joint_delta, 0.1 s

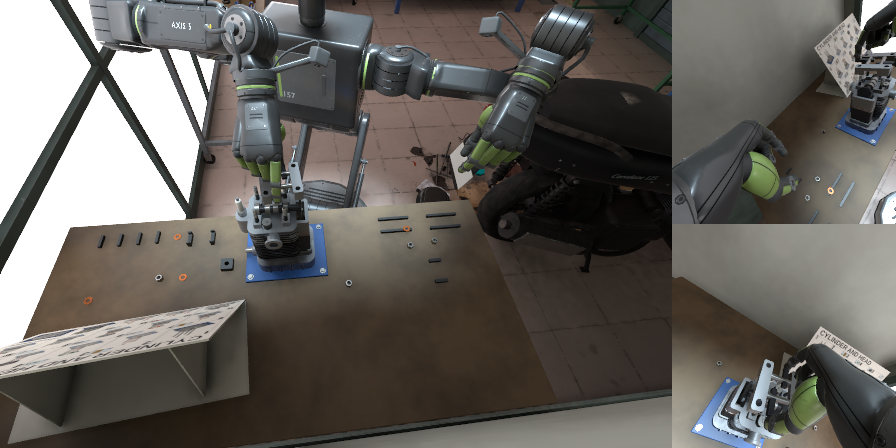R joints 120 13 -88 91 86 -78 67, 476 70 1073, 1 6 -100, 96 27 3, 50, tips 13 2 124, 15 91 126, 6 45 63, -10 43 55, -22 41 51. L joints 94 90 -48 108 107 -93 25, 352 392 1091, -1 -25 -97, -100 9 -2, 17, tips 15 -24 125, 15 -69 125, 6 -43 75, -10 -40 66, -21 -39 60. Torso joints 298. Base. Camera 822 246 1498, -54 -10 -83, -24 97 3

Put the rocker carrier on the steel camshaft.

R498519487506487486530485t502521500i501479500m500500500r500500500l500500500 L500500500500500500499501t500499499i500500500m500500500r500500500l500500500 B500500500
